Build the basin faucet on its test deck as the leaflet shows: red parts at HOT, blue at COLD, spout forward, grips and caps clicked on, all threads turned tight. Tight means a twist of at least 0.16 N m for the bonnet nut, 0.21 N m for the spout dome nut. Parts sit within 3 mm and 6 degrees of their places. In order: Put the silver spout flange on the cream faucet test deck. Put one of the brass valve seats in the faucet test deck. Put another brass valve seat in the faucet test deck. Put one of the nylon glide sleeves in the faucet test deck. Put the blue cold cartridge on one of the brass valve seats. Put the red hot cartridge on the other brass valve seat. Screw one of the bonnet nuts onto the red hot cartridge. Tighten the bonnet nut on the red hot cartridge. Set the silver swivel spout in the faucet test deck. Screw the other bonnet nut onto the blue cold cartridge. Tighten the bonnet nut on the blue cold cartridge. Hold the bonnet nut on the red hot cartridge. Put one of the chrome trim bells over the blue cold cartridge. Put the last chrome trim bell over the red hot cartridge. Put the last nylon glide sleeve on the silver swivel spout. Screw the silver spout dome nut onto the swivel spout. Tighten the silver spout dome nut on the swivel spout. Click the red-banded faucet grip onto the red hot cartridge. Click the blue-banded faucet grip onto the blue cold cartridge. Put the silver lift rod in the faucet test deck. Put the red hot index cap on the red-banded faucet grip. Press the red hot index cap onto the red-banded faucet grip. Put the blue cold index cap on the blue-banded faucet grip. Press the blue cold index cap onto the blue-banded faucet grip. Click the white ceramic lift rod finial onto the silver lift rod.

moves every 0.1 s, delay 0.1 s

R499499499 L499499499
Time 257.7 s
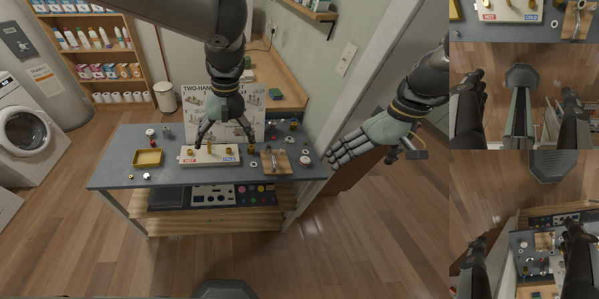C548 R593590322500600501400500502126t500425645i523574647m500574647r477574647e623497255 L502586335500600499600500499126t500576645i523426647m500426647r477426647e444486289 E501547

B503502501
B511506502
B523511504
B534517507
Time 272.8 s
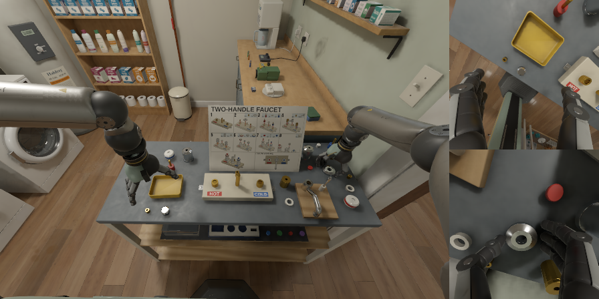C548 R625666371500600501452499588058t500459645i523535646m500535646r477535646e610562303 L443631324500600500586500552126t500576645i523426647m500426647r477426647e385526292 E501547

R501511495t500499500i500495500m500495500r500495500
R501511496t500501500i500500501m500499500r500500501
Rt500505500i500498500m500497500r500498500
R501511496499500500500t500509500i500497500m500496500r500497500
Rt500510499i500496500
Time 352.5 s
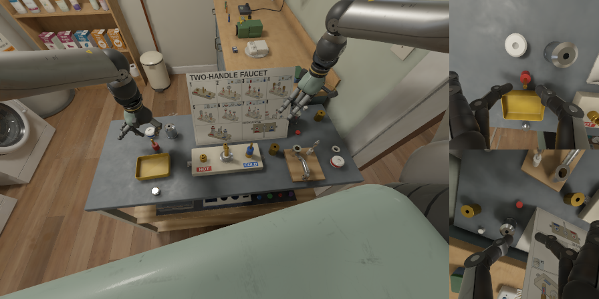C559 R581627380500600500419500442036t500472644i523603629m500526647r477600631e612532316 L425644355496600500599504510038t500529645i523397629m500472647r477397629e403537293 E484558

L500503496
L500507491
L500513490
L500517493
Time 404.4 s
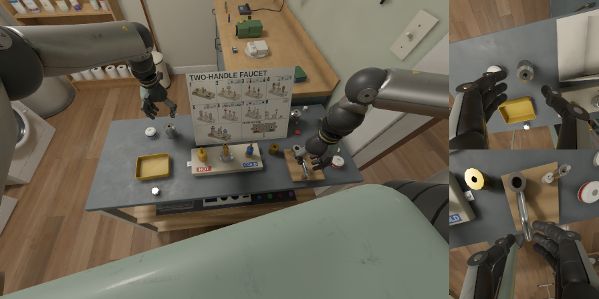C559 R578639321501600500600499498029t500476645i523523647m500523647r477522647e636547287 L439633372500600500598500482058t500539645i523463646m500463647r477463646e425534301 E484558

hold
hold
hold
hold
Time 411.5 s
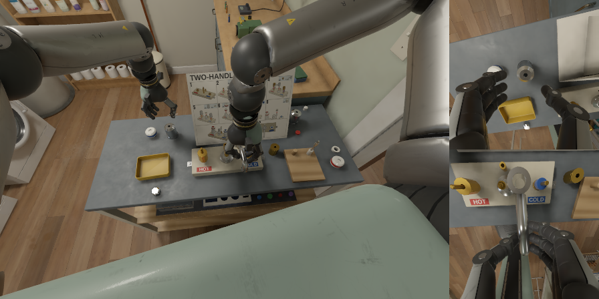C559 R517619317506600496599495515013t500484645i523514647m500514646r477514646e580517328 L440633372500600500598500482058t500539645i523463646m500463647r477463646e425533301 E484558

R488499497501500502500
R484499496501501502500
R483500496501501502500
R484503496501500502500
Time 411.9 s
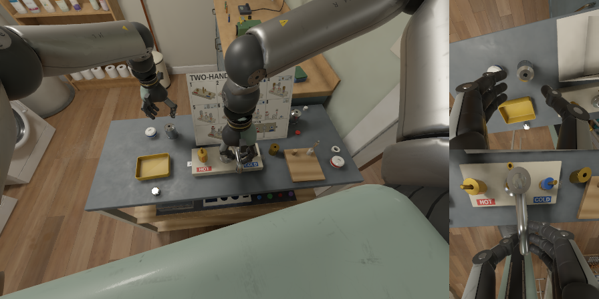C559 R512619317504600497599497514013t500484645i523514647m500514646r477514646e577518329 L440633372500600500598500482058t500539645i523463646m500463647r477463646e425533301 E484558

R487505496501500503500e490504503
R493506497e493503502
R498505498
hold
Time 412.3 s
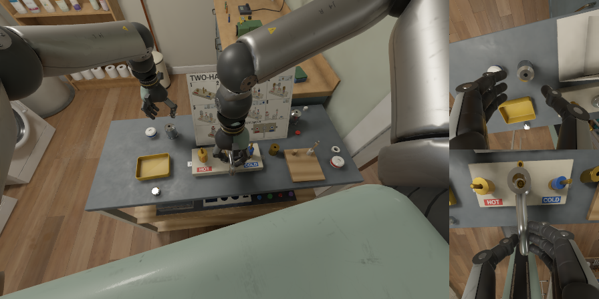C559 R508622316501600497599500514013t500484645i523514647m500514646r477514646e573519330 L440633372500600500598500482058t500539645i523463646m500463647r477463646e425534301 E484558

hold
R500499499
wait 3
R500499499
R500502498
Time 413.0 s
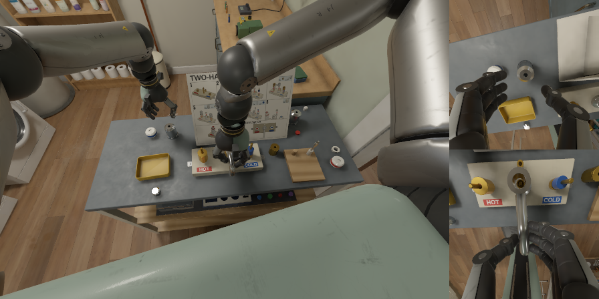C559 R508623316501600497599500514013t500484645i523514647m500514646r477514646e573520331 L440633372500600500598500482058t500539645i523463646m500463647r477463646e425534301 E484558

R500504498
R500504499i500484493r500487495
R499503499
hold
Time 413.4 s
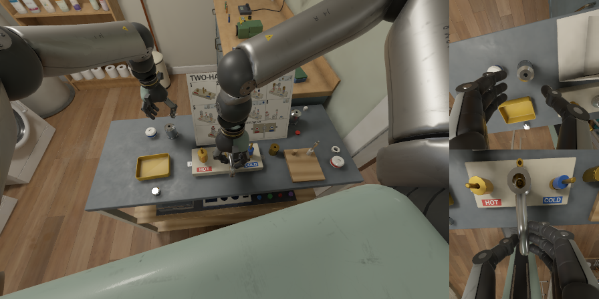C559 R508625316501600497599500514013t500484645i523514647m500514646r477514646e572521331 L440633372500600500598500482058t500539645i523463646m500463647r477463646e425534301 E484558

hold
hold
R500504499
R500511499
R500517499
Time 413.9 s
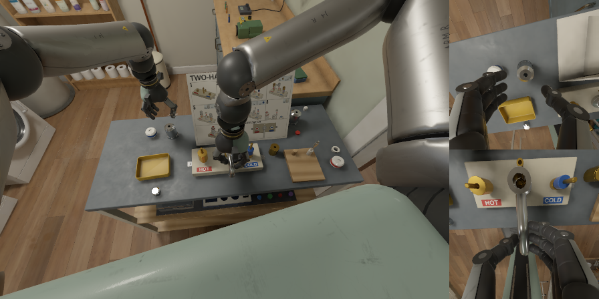C559 R508626316501600497599500514013t500484645i523514647m500514646r477514646e572522332 L440633372500600500598500482058t500539645i523463646m500463647r477463646e425534301 E484558

R500519498
R500519498
R500517499
R500512499
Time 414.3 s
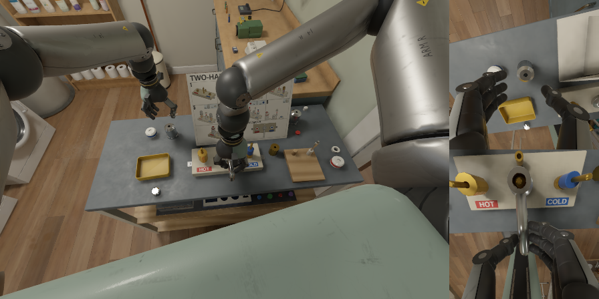C559 R508634316501600497599500514013t500484645i523514647m500514646r477514646e570528333 L440634372500600500598500482058t500539645i523463646m500463647r477463646e425534301 E484558

R499506499
hold
hold
R500499499
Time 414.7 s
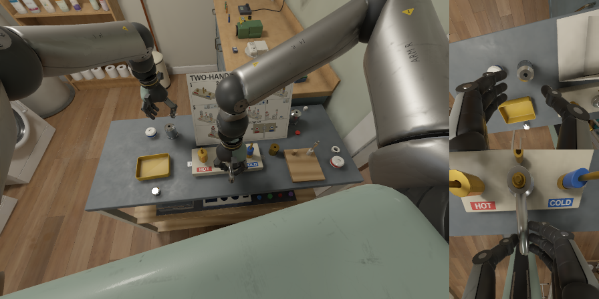C559 R508638316501600497599500514013t500484645i523514647m500514646r477514646e569530334 L440633372500600500598500482058t500539645i523463646m500463647r477463646e425533301 E484558

hold
Rt500519491i500488495m500491497r500490496
Rt500507498i500496499m500497499r500497499
Rt500499500i500501500m500501500r500501500
hold
Rt500499500i500501500m500501500
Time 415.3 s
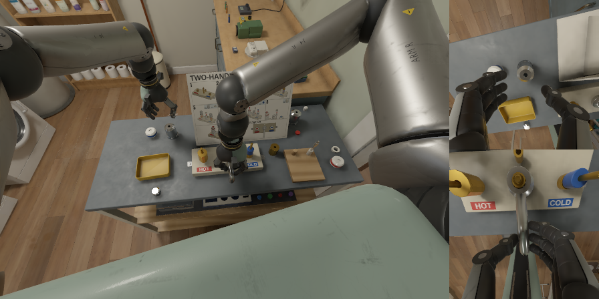C559 R508638316501600498599500514015t500482645i523515647m500515646r477515647e569530334 L440633372500600500598500482058t500539645i523463646m500463647r477463646e425534301 E484558

Rr500501500
Rt500498500i500503500m500503500r500503500
Rt500495500i500505500m500504500r500506500
Rm500504500r500505500
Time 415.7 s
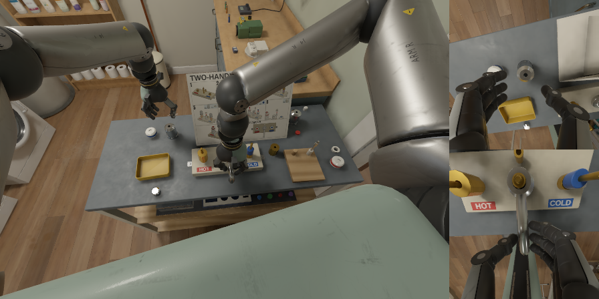C559 R508638316501600498599500514019t500480645i523517647m500517647r477517647e569530334 L440634372500600500598500482058t500539645i523463646m500463647r477463646e425534301 E484558

Rt500497500r500503500
Rt500499500
Rm500501500
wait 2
R500492499
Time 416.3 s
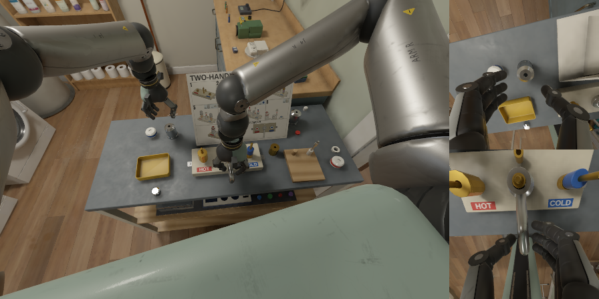C559 R508638316501600498599500514026t500477645i523521647m500521647r477521647e569530334 L440633372500600500598500482058t500539645i523463646m500463647r477463646e425534301 E484558

R502485499
R513484502e515487494
R526488507500501499500t500499500i500501500m500501500r500501500
R536495510t500496500i500505500m500505500r500505500
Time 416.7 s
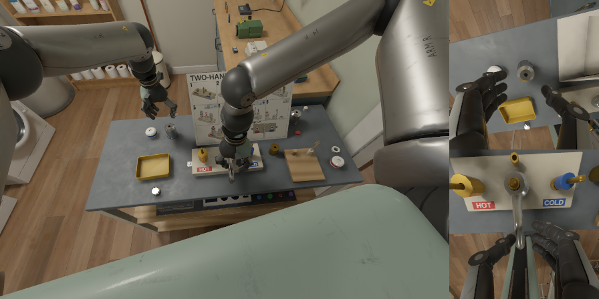C559 R512633317501600498599500514027t500477645i523521647m500521647r477521647e573527333 L440634372500600500598500482058t500539645i523463646m500463647r477463646e426534301 E484558

R541502512t500492500i500508500m500508500r500508500
R542507515501500499500t500490500i500510500m500510500r500510500
R540509518501501499500
R537511520
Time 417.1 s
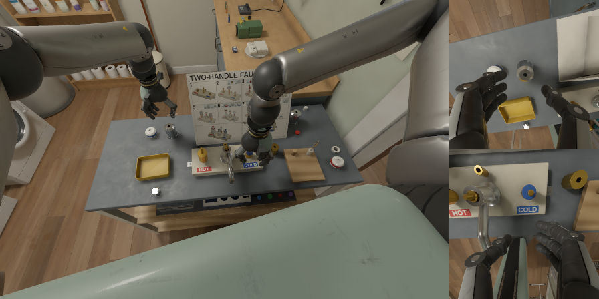C559 R529634323501600498599499513042t500469645i523529647m500529647r477529647e590528328 L440634372500600500598500482058t500539645i523463646m500463647r477463646e425534301 E484558

R535513523501501499500
R532516525e522517490
R530518526501501498500e519518492
R526518526
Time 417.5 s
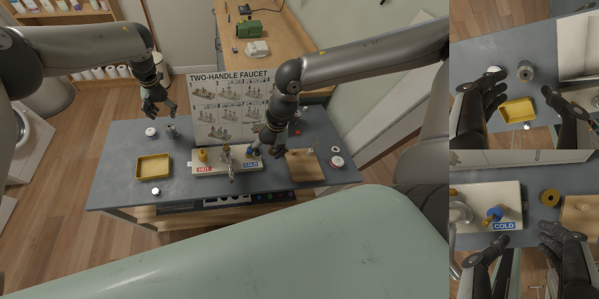C559 R544641334502600498599498512048t500466645i523532647m500532647r477532647e604533322 L440633372500600500598500482058t500539645i523463646m500463647r477463646e425534301 E484558

R522517525e507515497
R517515522501500499500e507516498
R513512518502501499500
R508508513
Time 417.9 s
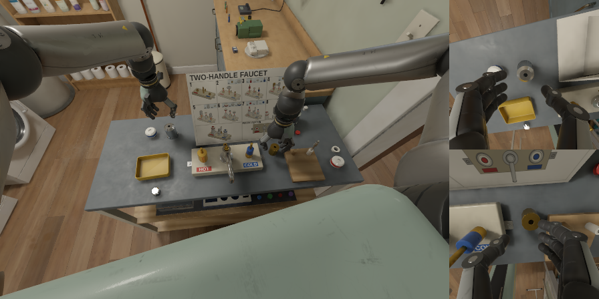C559 R553648344504600499599496511048t500466645i523532647m500532647r477532647e609540320 L440633372500600500598500482058t500539645i523463646m500463647r477463646e425533301 E484558

R504505508
R501502502
R500500500
hold
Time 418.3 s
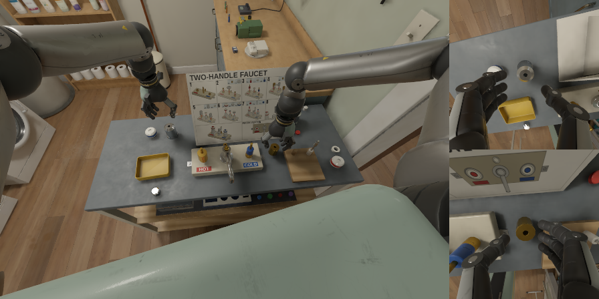C559 R555650348504600500599496511048t500466645i523532647m500532647r477532647e609542320 L440633372500600500598500482058t500539645i523463646m500463647r477463646e425533301 E484558

hold
R499504499
R499509499
R499511499501501499500
R500510499e497509503
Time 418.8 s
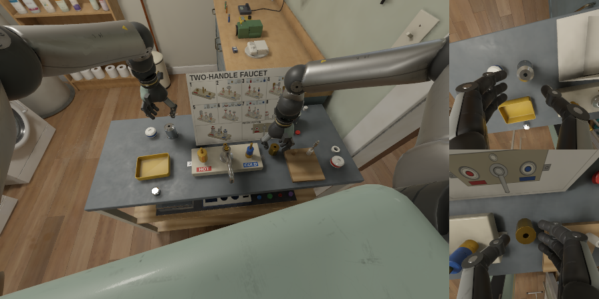C559 R555653348504600500599496510048t500466645i523532647m500532647r477532647e609543320 L440633372500600500598500482058t500539645i523463646m500463647r477463646e425533301 E484558

R500509499e500513501
R500506499e499510501
R499503499e500506501
Re497502502
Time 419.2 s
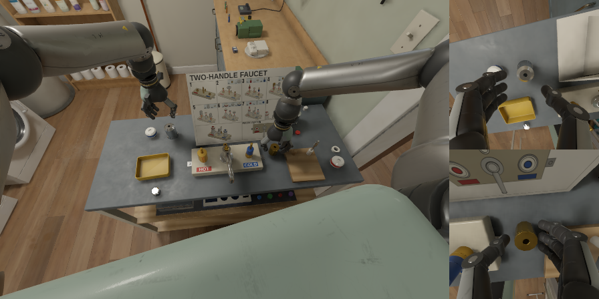C559 R555657348505600501599495510048t500466645i523532647m500532647r477532647e608547321 L440633372500600500598500482058t500539645i523463646m500463647r477463646e425533301 E484558

hold
Rt500502500i500497500m500498500r500498500
R500499498t500506500i500493500m500495500r500494500
Rt500509500i500490500m500491500r500491500
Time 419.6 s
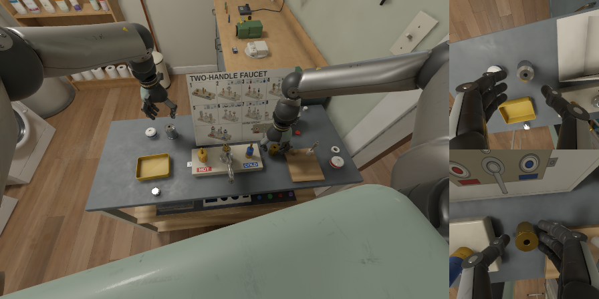C559 R555658348505600501599495510047t500467645i523531647m500531647r477531647e608548321 L440634372500600500598500482058t500539645i523463646m500463647r477463646e425534301 E484558

Rt500511500i500494500m500489500r500489500
Rt500506500i500493500m500500499r500494500
Rt500502499i500498499m500499499r500499499
Rt500510496i500494498m500494498r500497498
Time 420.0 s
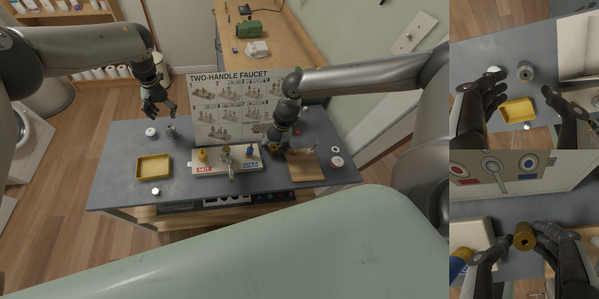C559 R555658348505600501599495510035t500474646i523522647m500527647r477522647e608548321 L440634372500600500598500482058t500539645i523463646m500463647r477463646e425534301 E484558

Rt500518493i500491497m500487497r500493497
Rt500522491i500489496m500484496r500490497
Rm500483495
Ri500493498m500478494r500494499
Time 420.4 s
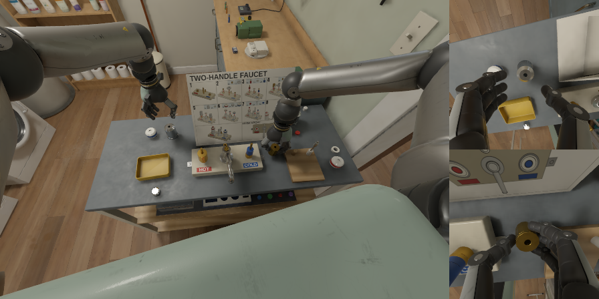C559 R555658348505600501599495510031t500479643i523515645m500528647r477515644e608548321 L440634372500600500598500482058t500539645i523463646m500463647r477463646e425534301 E484558

Rt500517494r500496499
Rt500516495i500495499m500479494r500497500
R499497499t500514496i500496499m500480495r500499500
R499491499t500513495i500497499m500482495
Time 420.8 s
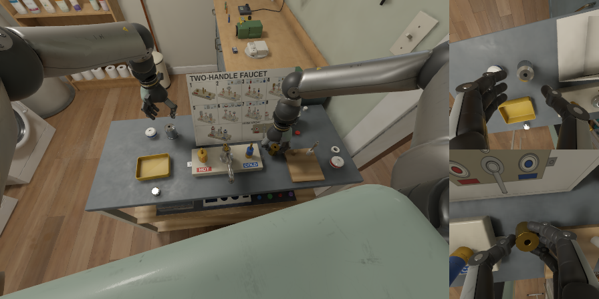C559 R555658348505600501599495510031t500479644i523514645m500528647r477514644e608548321 L440634372500600500598500482058t500539645i523463646m500463647r477463646e425534301 E484558

R498483498500499500500t500512496i500498499m500486497r500500499
R495473496500493500500t500511496m500487497r500501500
R491466494500486500500t500510497i500499500
R486465491500480500500t500509497m500483495
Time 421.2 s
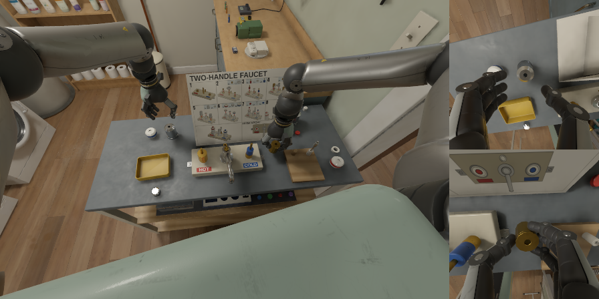C559 R554649347505600501598495517032t500479644i523515645m500528647r477515644e609545320 L440634372500600500598500482058t500539645i523463646m500463647r477463646e425534301 E484558

R482467489500475500500
R479470488500472500500
R476471487499471500500t500508497m500484496e483477507
R475473485499471500500e480471507
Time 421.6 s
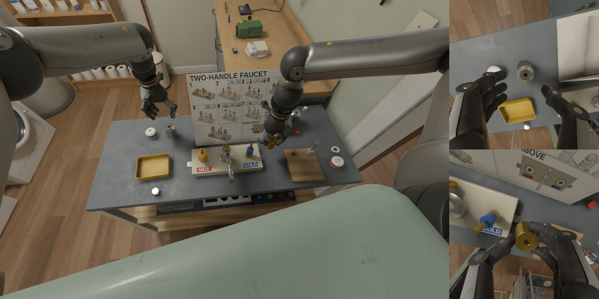C559 R546636343504600503585495552032t500478644i523515645m500528647r477515645e608539320 L440634372500600500598500482058t500539645i523463646m500463647r477463646e425534301 E484558

R475475485500472500500e482476506
R477480486500474500500
R482487488500478500500
R487494492500484500500
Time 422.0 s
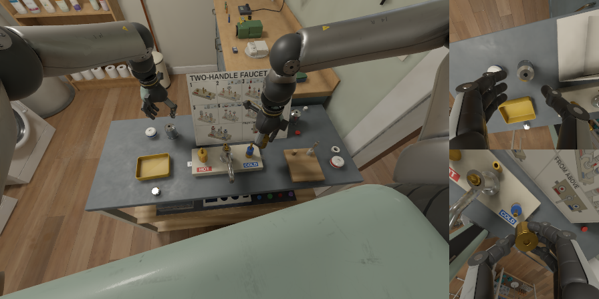C559 R536626338503600504557495582032t500478644i523514645m500527647r477515645e601528323 L440633372500600500598500482058t500539645i523463646m500463647r477463646e425534301 E484558

R492499495500491500500
R496501496499496500500
hold
hold
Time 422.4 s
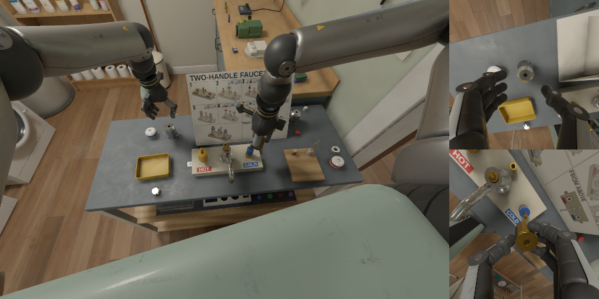C559 R533626336502600504547496588032t500477644i523514645m500527647r477515645e598527324 L440634372500600500598500482058t500539645i523463646m500463647r477463646e425534301 E484558

hold
hold
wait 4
R495499502502500499500
R490500506504500498500
